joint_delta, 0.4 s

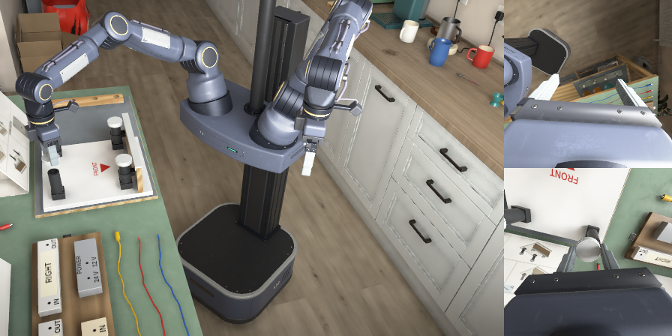R joints 7 60 21 44 -38 81 -155, 655 -231 1009, 0 0 -100, 23 97 0, 46. L joints 20 0 0 89 -19 84 101, 356 417 1196, 0 0 -100, 87 50 0, 110. Torso joints 583. Base. Camera 1200 806 1879, -65 -42 -63, -60 79 9

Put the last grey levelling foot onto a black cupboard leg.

R487523506471492507445490 B500500500
